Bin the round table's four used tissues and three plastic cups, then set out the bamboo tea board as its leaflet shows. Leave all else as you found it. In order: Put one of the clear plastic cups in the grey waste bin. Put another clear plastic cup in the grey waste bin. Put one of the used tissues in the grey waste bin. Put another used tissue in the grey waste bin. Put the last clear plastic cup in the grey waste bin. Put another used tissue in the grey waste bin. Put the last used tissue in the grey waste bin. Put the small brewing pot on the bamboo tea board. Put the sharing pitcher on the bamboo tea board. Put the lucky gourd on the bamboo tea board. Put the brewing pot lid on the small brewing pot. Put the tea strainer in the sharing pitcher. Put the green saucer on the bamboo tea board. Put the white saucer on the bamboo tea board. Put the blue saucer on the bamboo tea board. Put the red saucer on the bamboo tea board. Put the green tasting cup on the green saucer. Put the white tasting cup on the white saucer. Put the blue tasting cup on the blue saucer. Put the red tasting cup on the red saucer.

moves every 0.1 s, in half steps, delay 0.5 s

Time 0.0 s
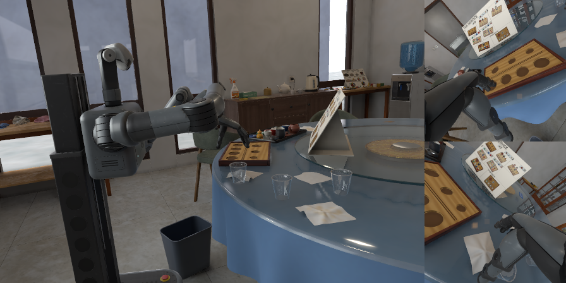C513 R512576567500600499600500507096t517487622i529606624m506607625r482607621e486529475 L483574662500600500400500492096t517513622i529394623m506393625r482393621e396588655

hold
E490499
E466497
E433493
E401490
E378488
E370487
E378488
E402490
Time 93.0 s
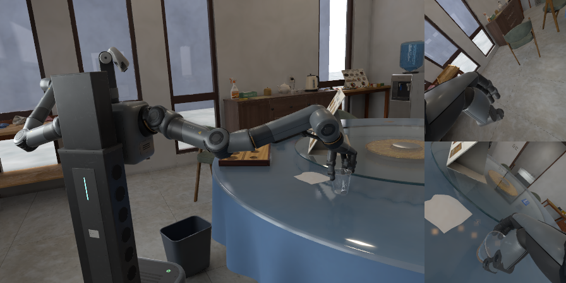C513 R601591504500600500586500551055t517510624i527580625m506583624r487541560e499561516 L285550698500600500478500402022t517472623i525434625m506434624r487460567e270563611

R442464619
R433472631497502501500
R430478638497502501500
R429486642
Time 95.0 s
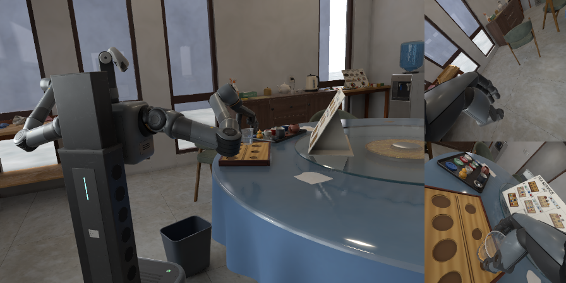C513 R528574627500599489587505548055t517510624i527580625m506583624r487541560e511556537 L285550698500600500478500402022t517472623i525434625m506434624r487460567e270563611

R430512546499500502500e513532576 Le501498498
R419516547499498502500 L500500500
R405522550499496502500e502550604 L500500500
R382530554497494501500e492522617 L498500499
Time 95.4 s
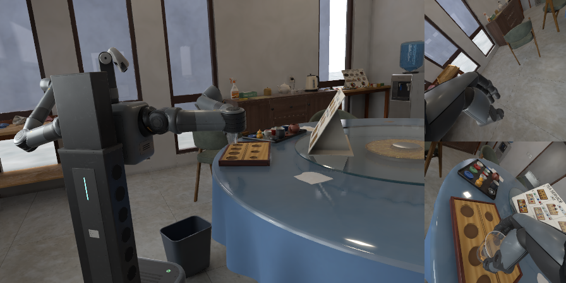C513 R513576640500599488587506549055t517510624i527580625m506583624r487541560e515538546 L285550698500600500478500402022t517472623i525434625m506434624r487460567e270564611

R368540557497494501500e482496628
R366556557497492501500e472482626
R375578554496492499500e460480624
R390594549496492499500e451480612 L502498501
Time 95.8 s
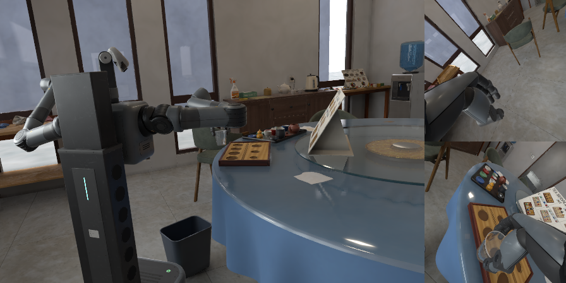C513 R497580649500599487586507550055t517510624i527580625m506583624r487541560e517547566 L286550698500600500478500402022t517472623i525434625m506434624r487460567e270564611

R408612543497492497500e444506598
R427628538497492497500e441546578
R443642531495492496500e443570557
R460652525496492494500e445574541
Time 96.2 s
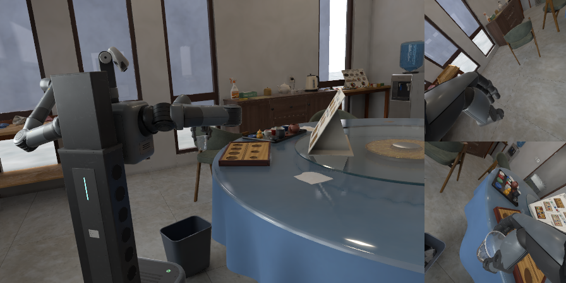C513 R469590662501599485584507554055t517510624i527580625m506583624r487541560e511545594 L285550698500600500478500402022t517472623i525434625m506434624r487460567e270563611

R475656520498492495500e445572530
R483660517497490497500e445576519
R488660515496486499500e447582505
R489660513496484499500e442582499
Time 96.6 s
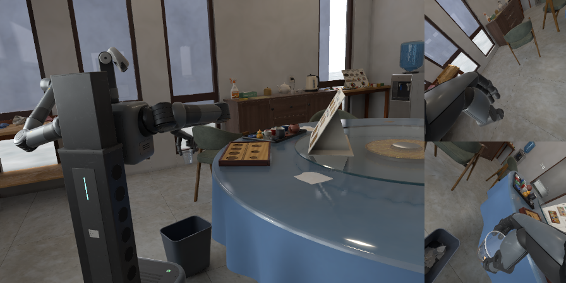C513 R450615671506598481581506559055t517510624i527580625m506583624r487541560e498552613 L285550698500600500478500402022t517472623i525434625m506434624r487460567e270563611

R489654511499482502500t499505500r500500499e443572497
R492644510500478506500e445566493
R494630509499478508500e449556486
R494616504501478509500e453552483
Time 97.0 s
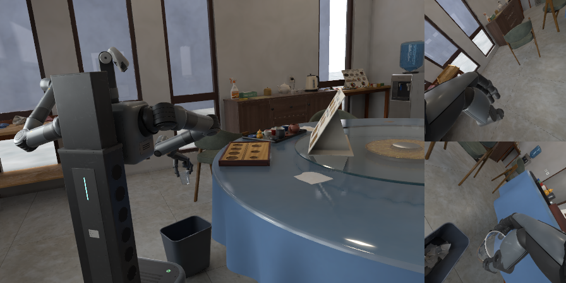C513 R444649675512597479576504564055t517510624i527580625m506583624r487541560e485568618 L285550698500600500478500402022t517472623i525434625m506434624r487460567e270563611

R494598504501478509500e458546481
R497584503500478511500e462540481
R499570502500480511500e469532481
R501554498501484509500
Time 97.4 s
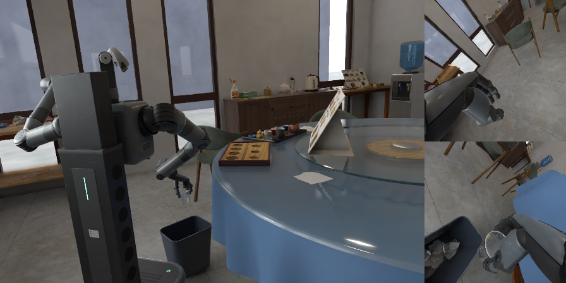C513 R442677678515597478568506573055t516510624i527580625m506583624r487541559e475579618 L285550698500600500478500402022t517472623i525434625m506434624r487460567e270563611

R501538498502490507500t502505500
R501518498
L500500500
hold
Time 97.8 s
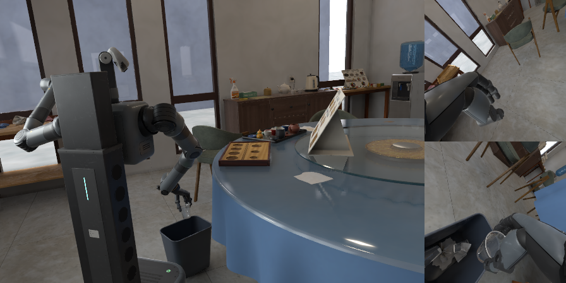C513 R440700680512597481552510585054t516511624i527580625m506583624r487541559e463590614 L285550698500600500478500402022t517472623i525434625m506434624r487460567e270563611

R503502499500498500500
hold
R501500498500500500500
hold
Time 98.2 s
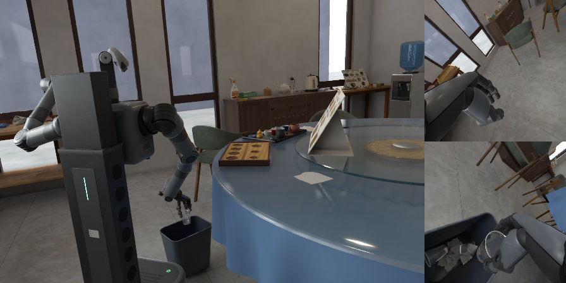C513 R439706680510598482546512588055t517510624i527580625m506583624r487541559e460593612 L285550698500600500478500402022t517472623i525434625m506434624r487460567e270563611

hold
Rt500503500i500498500m500499500
Rt500501500i500499500m500499500
Rt500499500i500501500m500501500
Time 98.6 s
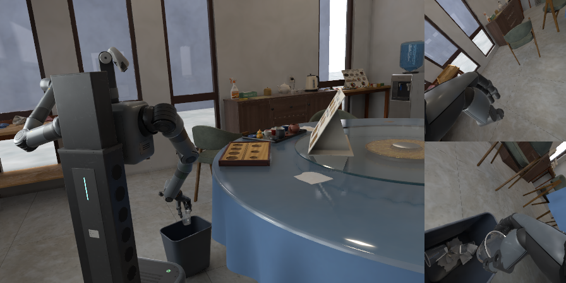C513 R440707680510598482546512588055t517510624i527580625m506583624r487541559e460593612 L285550698500600500478500402022t517472623i525434625m506434624r487460567e270563611

Rt500498500i500502500m500502500
Rt500498500i500503500m500503500
Rt500497500i500503500m500503500
Rt500494500i501508500m500506500r500499502
Rt500496500r500499505
Rm500503500r500499505
Rt500499500r500500504
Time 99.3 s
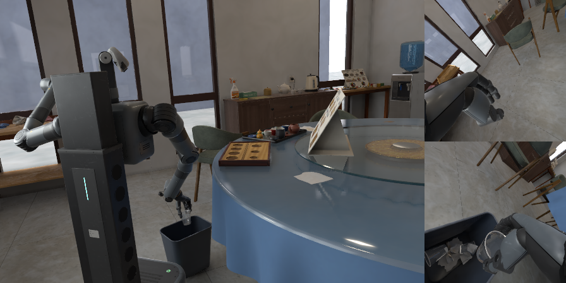C513 R439706680510598482546512588059t517508624i527582625m506585624r487541559e460593612 L285550698500600500478500402022t517472623i525434625m506434624r487460567e270563611

R503492499503504499500t500504500i500496500m500495500r500500503
R505470493505512498500t500510500i499490500m500489500
R509446488510520496500t500511500i499489500m500488500
R510428485513526494500t500510500i499489500m500490500e558468506
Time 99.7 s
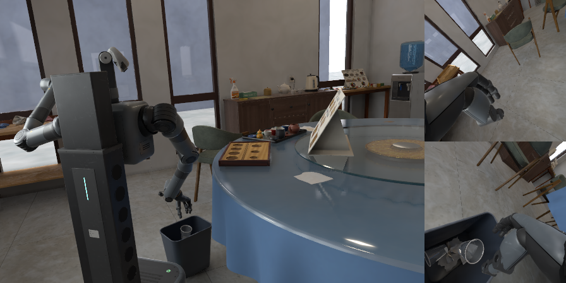C513 R439706680510598482546512588069t517504624i527590625m506590624r487540563e460593612 L285550698500600500478500402022t517472623i525434625m506434624r487460567e270563611

R514408482515532495500t500503500i500495500m500495500e561462505
R515390478517536496500t500502500i500497500m500497500e563460497
R514374475519540495500t500503500e563460493
R512366475519538497500i500497500m500498500r500500499e558462491
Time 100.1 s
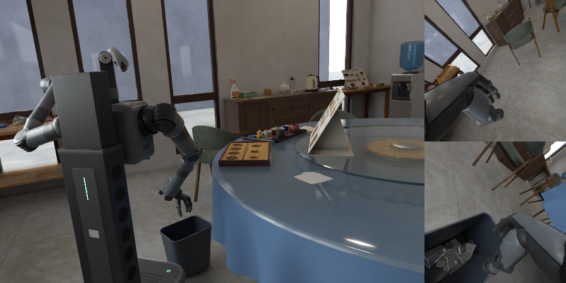C513 R440700679510598485553507584053t517512624i527581625m506581624r487540566e467591612 L285550698500600500478500402022t517472623i525434625m506434624r487460567e270563611

R510360476515534500500t500501500i500499500m500500501r500500501e554460489
R507360477512528503500t500501500m500501500r500500501e548460489
R504360478509522504500m500501500e543458489
R501358481509518506500e539458489
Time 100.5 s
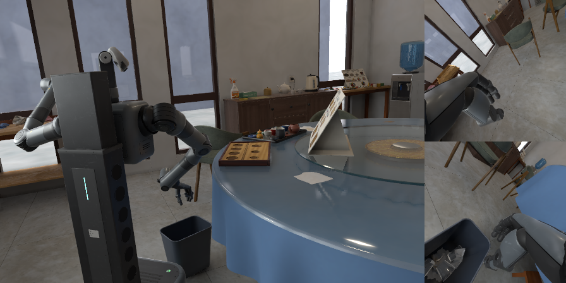C513 R443681675511599494571496571043t517516624i526576625m506575624r487540566e477584612 L285550698500600500478500402022t517472623i525434625m506434624r487460567e270563611

R504362480506514507500e537458487
R515370478505512509500e540456479
R532380474504512510500e546456465
R554388468506516513500e554452446
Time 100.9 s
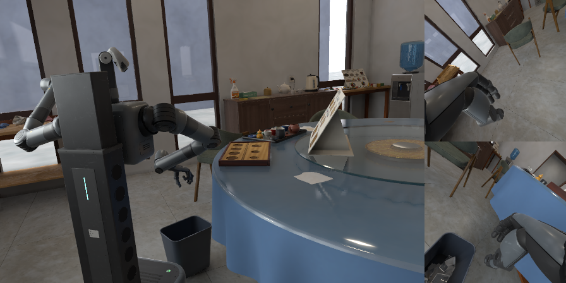C513 R445646670509599504586490550040t517518624i526575625m506575625r487540567e492573609 L285550698500600500478500402022t517472623i525434625m506434624r487460567e270563611

R578398462507520516500e564444420
R596412458506522517500e565438395
R602428461506522517500e550456384
R589450466504518512500e524518396
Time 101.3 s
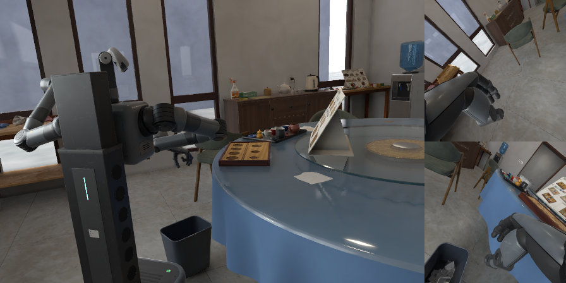C513 R447621666504600509591493541040t517518624i526575625m506575625r487540567e499566606 L285550698500600500478500402022t517472623i525434625m506434624r487460567e270563611

R573466473503514510500e503560415
R570474476503514510500e498554424
R587472470502518512500e502516415 L498500499
R614466461503524514500 L500500500
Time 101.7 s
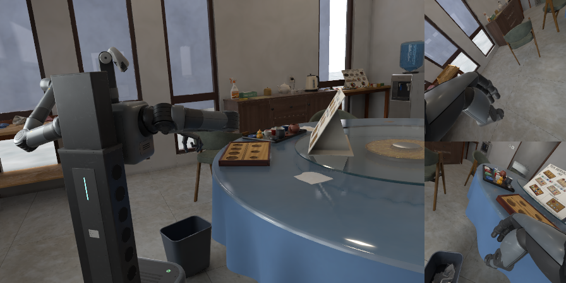C513 R467598657492598516597504525040t517518624i526575625m506575625r487540567e514552582 L286550698500600500478500402022t517472623i525434625m506434624r487460567e270563611

R629464452504526517500
R629466446502524516500e489480397
R626466438501522513500e482490411
R622468432497522512500e480504425
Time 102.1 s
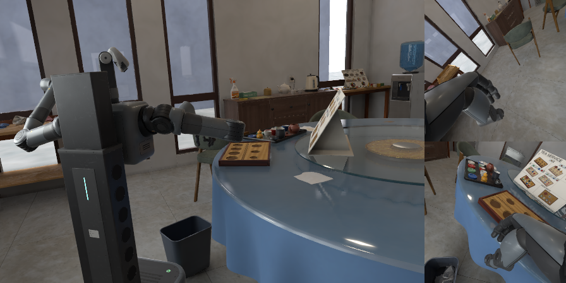C513 R484591651485597519598513514040t517518624i526575625m506575625r487540567e515561563 L285550698500600500478500402022t517472623i525434625m506434624r487460567e270563611

R619470422496520509500e479498438
R613472416495518507500e480496447
R605474408493516502500e479490449
R599476402492514499500e478496453
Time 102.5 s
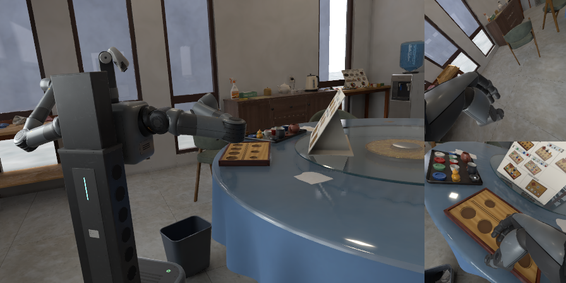C513 R508585641477595524597524499040t517518624i526575625m506575625r487540567e514555545 L286550698500600500478500402022t517472623i525434625m506434624r487460567e270563611

R594478393491512496500e476490452
R587482388488512493500e475494454
R581484384487510490500e473510459
R573486381487508490500e471516460 L500498500
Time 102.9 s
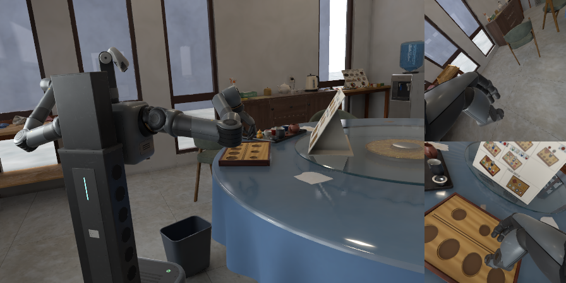C513 R533578624474593525594530485040t517518624i526575625m506575625r487540567e509555531 L286550698500600500478500402022t517472623i525434625m506434624r487460567e270563611

R568490376487506489500e470514462
R567496374486506486500e468510461
R566506376486506486500e467508463
R567518380486504486500e468514468
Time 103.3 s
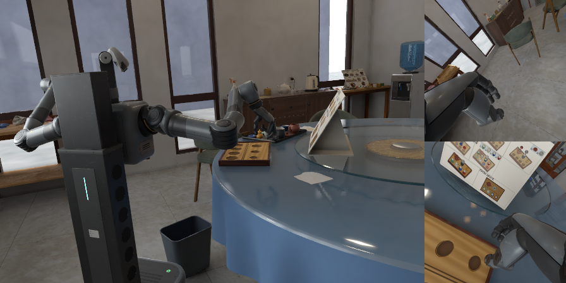C513 R555573597480596519593525474040t517518624i526575625m506575625r487540567e502555518 L285550698500600500478500402022t517472623i525434625m506434624r487460567e270563611

R565536390485504488500e471522476
R558550407489504489500
R549564425491504490500
R539574445492502493500
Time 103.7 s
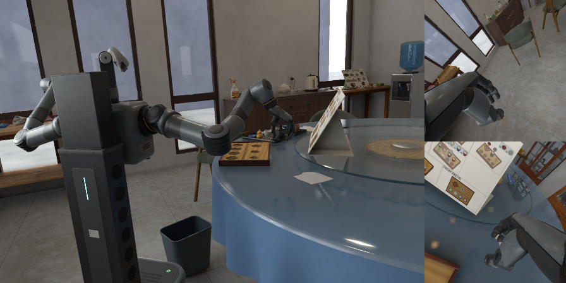C513 R568572573488599512594515469040t517518624i526575625m506575625r487540567e497557512 L286550698500600500478500402022t517472623i525434625m506434624r487460567e270563611

R531576465496502494500
R522572483
R513560494e494512500
R507544498
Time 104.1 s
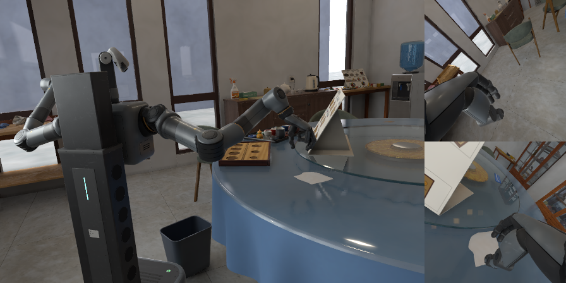C513 R583582548497600503594504465040t517518624i526575625m506575625r487540567e490561506 L286550698500600500478500402022t517472623i525434625m506434624r487460567e270563611

R503528499498500499500
R502512501
hold
hold
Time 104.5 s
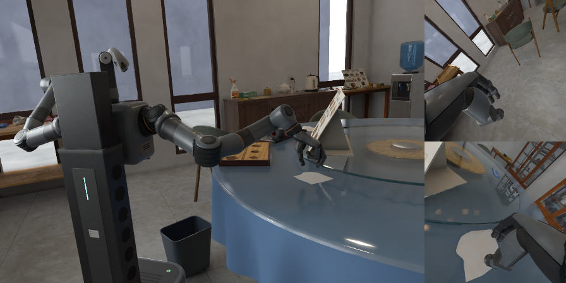C513 R589597543499600501593501464040t517518624i526575625m506575625r487540567e488564505 L286550698500600500478500402022t517472623i525434625m506434624r487460567e270563611

hold
R500506504
R504518510
R506524513
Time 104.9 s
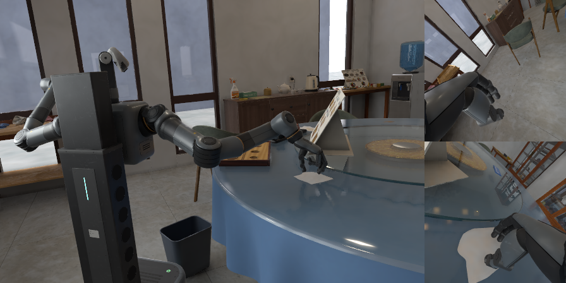C513 R589601543500600500593500465040t517518624i526575625m506575625r487540567e488565505 L286550698500600500478500402022t517472623i525434625m506434624r487460567e270563611

R505524509
R503516503
R500510500t500501500i500499500m500499500
Rt500506500i499494500m500495500
hold
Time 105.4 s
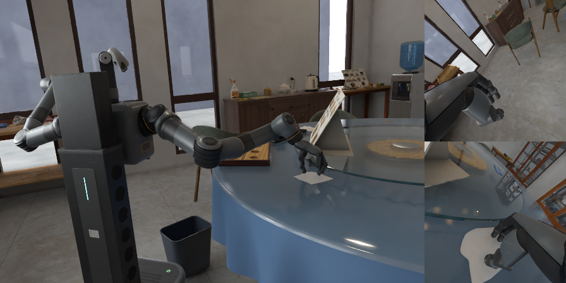C513 R590603544500600500593500464040t517518624i526575625m506575625r487540567e488566506 L285550698500600500478500402022t517472623i525434625m506434624r487460567e270563611

R500504500t500505500i499494500m500495500
Rt500505500i499494500m500495500
R500506500t500505500i499494500m500495500
Rt500505500i499494500m500495500
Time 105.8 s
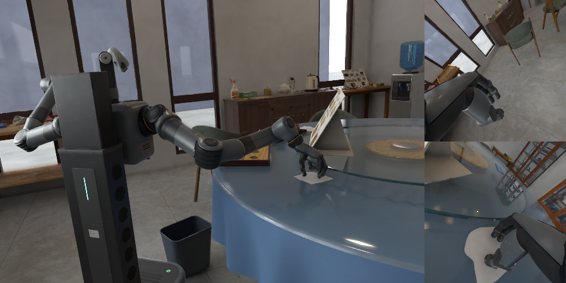C513 R590606545500600500593500465039t517519624i526574625m506575625r487540567e489567507 L285550698500600500478500402022t517472623i525434625m506434624r487460567e270563611

Rt500505500i499494500m500495500
R501506498t500506500i499494500m500495500
Rt500506500i499493500m500495500
Rt500507500i499493500m500495500
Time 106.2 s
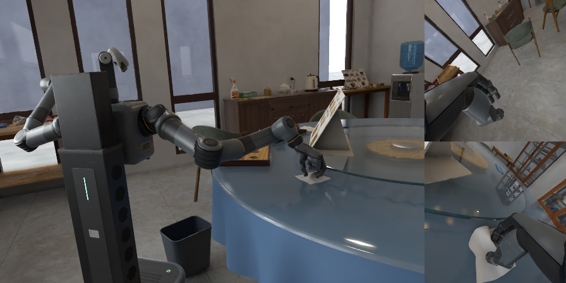C513 R590606545500600500594500465024t517525624i525565625m506567625r487540567e489567507 L285550698500600500478500402022t517472623i525434625m506434624r487460567e270563611

Rt500507500i499493500m500495500
Rt500507500i499493499m500495500
Rt500508499i499494498m500494499
Rt501508499m500494500
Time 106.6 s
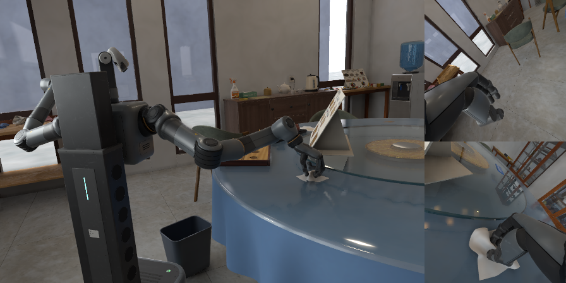C513 R590606545500600500594500465012t517531624i524558625m506561625r487540567e489567507 L285550698500600500478500402022t517472623i525434625m506434624r487460567e270563611

Rt501505499m500495500
Rt501504499m500495500
Rt502515495i499493497m500495497r500500499
Rt504531488i499486494m500489493r500500497
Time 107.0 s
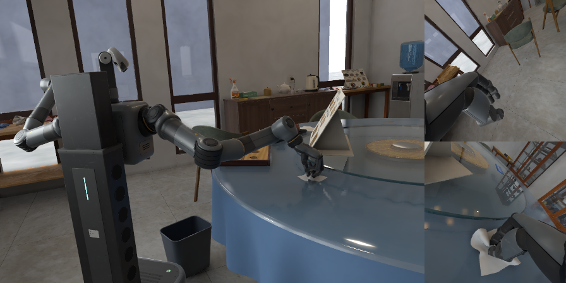C513 R590606545500600500594500465000t516536625i524550625m506554625r487540567e489567507 L285550698500600500478500402022t517472623i525434625m506434624r487460567e270563611

Rt507544477i498479489m500483488
R501506498t508546474i498477488m500482488r500500497
Rr500500497
Rr500500497
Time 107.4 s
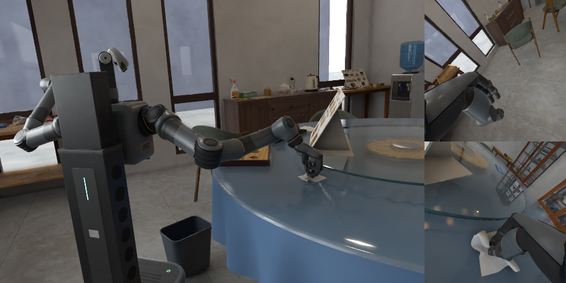C513 R590606545500600500594500465000t516536625i524549624m506551625r487540567e489567507 L285550698500600500478500402022t517472623i525434625m506434624r487460567e270563611

Rr500500497
Rr500500497
hold
Rr500501497
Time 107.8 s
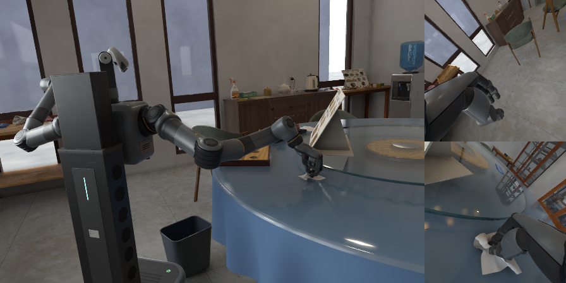C513 R590606545500600500594500465000t515538624i524549625m506550624r487540564e489567507 L285550698500600500478500402022t517472623i525434625m506434624r487460567e270563611

R501504498e497510503
Re496526511
Rr500501499e496534516
R496498494e491532512
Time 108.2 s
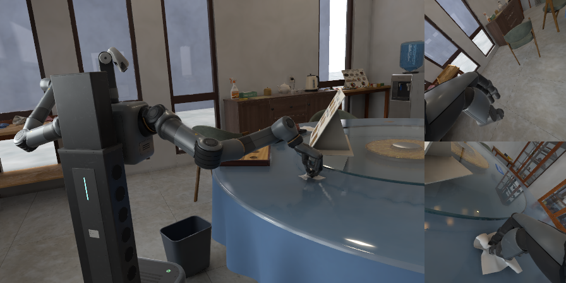C513 R590606545500600500594500465000t515539624i524549625m506550624r487540559e489567507 L285550698500600500478500402022t517472623i525434625m506434624r487460567e270563611

R482484484r500501499
R469468481
R454456490r500501500
R442452511501498503500
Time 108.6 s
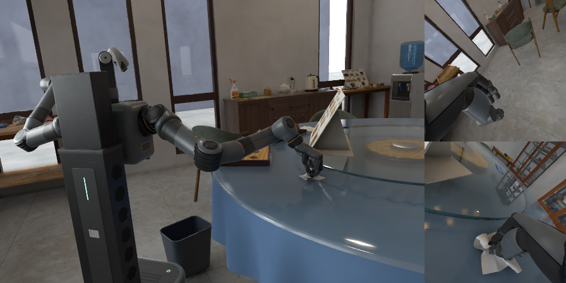C513 R590606545500600500594500465000t515539624i524549625m506550624r487541557e488571509 L285550698500600500478500402022t517472623i525434625m506434624r487460567e270563611

R433456538 L498502499
R428462562e493500495
R421466585500498504500e509498506 L500500500
R421472602e521500517
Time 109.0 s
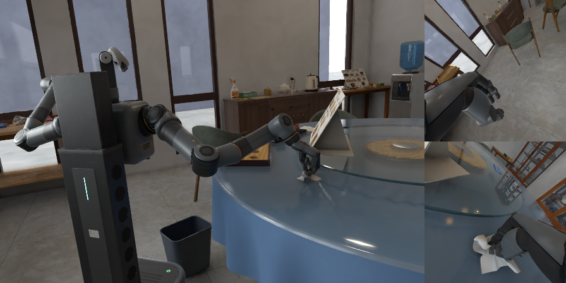C513 R585601542500600500593500464000t515539624i524549625m506550624r486542556e485573508 L286550698500600500478500402022t517472623i525434625m506434624r487460567e270563611

R423478612500498504500e535498527
R426482617500496504500e547468523 L502500501
R427486619502496507500e559426515
R426488617502496507500e564420528
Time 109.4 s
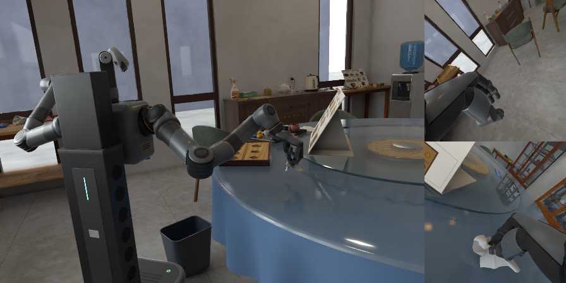C513 R568591555498600501594502466000t515539624i524549625m506550624r486543557e482574505 L285550698500600500478500402022t517472623i525434625m506434624r487460567e270563611

R423492618500496504500
R425492619500494504500
R423492618500492504500
R419492616500490504500
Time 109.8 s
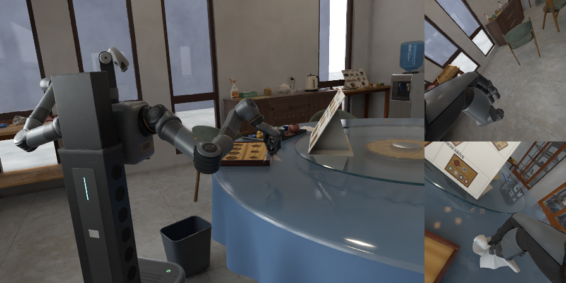C513 R552587579496600501595504468000t515539624i524549625m506550624r486543557e491566509 L286550698500600500478500402022t517472623i525434625m506434624r487460567e270563611

R415492612500486504500e551426589
R420494599500486504500e540412583
R436496576500488504500e523416567
R451498558501490503500e513440555 L500500500
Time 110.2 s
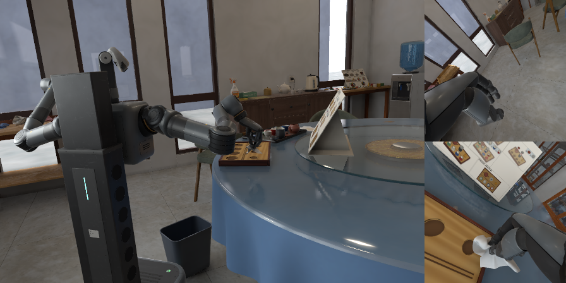C513 R535585605493600500596507472000t515539624i524549625m506550624r486543557e505556523 L286550698500600500478500402022t517472623i525434625m506434624r487460567e270563611

R457500550501490503500e513496555
R449500557500488504500e518552569
R427506575500480504500e514566596
R408510586499474504500e507542608
